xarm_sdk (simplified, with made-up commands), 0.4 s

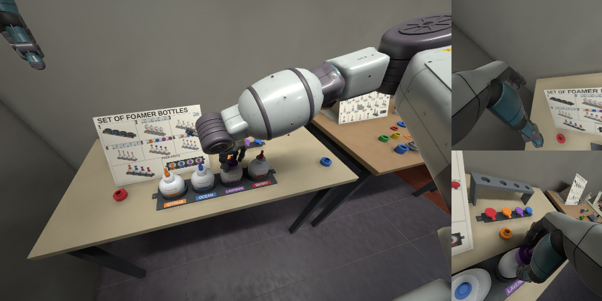R 605 -146 123, -1 0 -100, 61 -79 0, 58, tips 21 18 153, 34 96 154, 9 97 154. L 700 300 501, -2 0 -100, -85 -52 1, 119, tips 21 14 152, 30 -130 154, 6 -130 154. Base. Head -14 44. Camera 215 -20 578, 70 -18 -69, -25 -97 0
right.set_servo_cartesian([605.2, -146.2, 122.6, -179.8, 0.5, 37.8])
right.set_gripper_position(414)
right.move_thumb(21.0, 17.7, 153.1)
right.move_index(33.8, 95.5, 154.4)
right.move_middle(8.5, 96.7, 154.3)
left.set_servo_cartesian([700.1, 300.1, 500.8, 179.2, 0.4, -58.7])
left.set_gripper_position(850)
left.move_thumb(21.4, 13.6, 151.9)
left.move_index(29.9, -129.6, 153.6)
left.move_middle(5.8, -130.1, 154.5)
base.move(0.0, 0.0, 0.0)
head.move(-14.4, 43.6)

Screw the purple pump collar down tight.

right.set_servo_cartesian([604.5, -147.2, 123.9, -179.6, 0.1, 84.8])
right.set_gripper_position(474)
right.move_thumb(21.6, 14.0, 153.1)
right.move_index(33.7, 100.6, 154.4)
right.move_middle(8.5, 100.1, 154.3)
left.set_servo_cartesian([699.7, 299.8, 501.6, 179.3, 0.5, -58.7])
base.move(0.1, -0.2, 0.0)
